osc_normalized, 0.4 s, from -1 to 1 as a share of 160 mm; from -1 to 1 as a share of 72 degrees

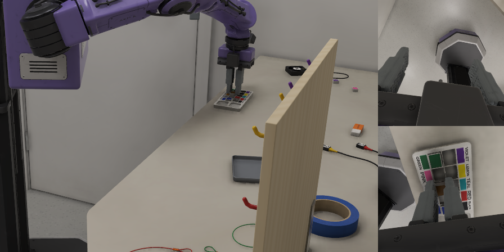R 545 67 27, 0 0 -100, 91 -42 0, 15. L 439 276 201, 0 0 -100, 0 -100 0, 94. Base. Camera 241 -1575 598, 10 92 -38, 99 -9 4

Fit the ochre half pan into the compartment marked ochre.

[0.001, 0.001, -0.013, 0.000, 0.000, 0.000, 1.00, 0.000, 0.000, 0.000, 0.000, 0.000, 0.000, -1.00, 0.000, 0.000, 0.000]
